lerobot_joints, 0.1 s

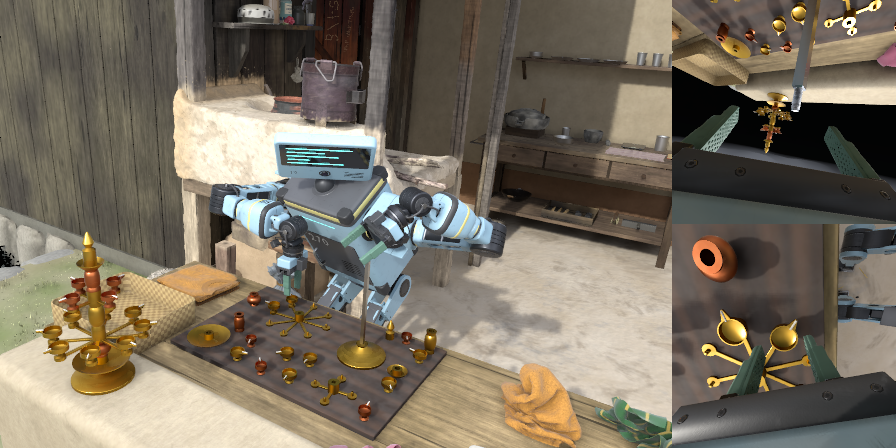R joints 135 0 -94 103 99 -84 -2, 378 85 83, 0 0 -100, -97 -25 0, 50. L joints 88 102 -19 119 112 -61 3, 464 408 344, 74 -34 -58, 41 91 0, 110. Torso joints 277. Base. Camera 1494 1248 900, -70 -62 -34, -67 74 5
{"right_j1.pos": 134.7, "right_j2.pos": -0.1, "right_j3.pos": -93.5, "right_j4.pos": 102.6, "right_j5.pos": 98.8, "right_j6.pos": -84.4, "right_j7.pos": -2.3, "right_grip.pos": 46, "left_j1.pos": 88.2, "left_j2.pos": 101.8, "left_j3.pos": -19.4, "left_j4.pos": 119.0, "left_j5.pos": 112.1, "left_j6.pos": -60.7, "left_j7.pos": 3.2, "left_grip.pos": 100, "t1.pos": 277.1, "forward.pos": 0.0, "left.pos": 0.0, "turn_left.pos": 0.0}

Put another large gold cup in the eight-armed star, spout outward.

{"right_j1.pos": 136.6, "right_j2.pos": 0.1, "right_j3.pos": -90.8, "right_j4.pos": 101.9, "right_j5.pos": 101.3, "right_j6.pos": -86.8, "right_j7.pos": -2.8, "right_grip.pos": 46, "left_j1.pos": 88.2, "left_j2.pos": 101.7, "left_j3.pos": -19.4, "left_j4.pos": 119.0, "left_j5.pos": 112.0, "left_j6.pos": -60.8, "left_j7.pos": 3.2, "left_grip.pos": 100, "t1.pos": 277.1, "forward.pos": 0.0, "left.pos": 0.0, "turn_left.pos": 0.0}
